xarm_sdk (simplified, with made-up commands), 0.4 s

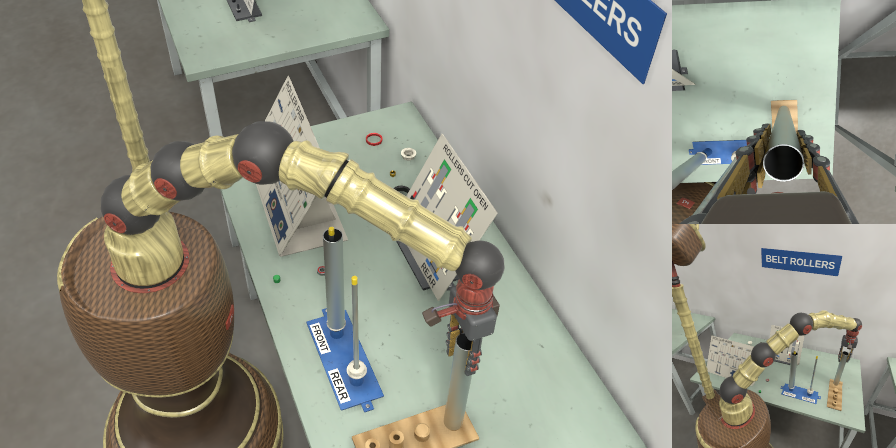R 765 -206 277, 0 0 -100, 48 -88 0, 40. Base. Camera 691 -1049 1539, -13 67 -73, 99 16 -3
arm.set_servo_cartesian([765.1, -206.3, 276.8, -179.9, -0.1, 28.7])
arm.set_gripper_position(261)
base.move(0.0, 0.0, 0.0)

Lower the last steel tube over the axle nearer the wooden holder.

arm.set_servo_cartesian([754.6, -209.3, 372.2, -180.1, -0.3, 28.7])
arm.set_gripper_position(183)
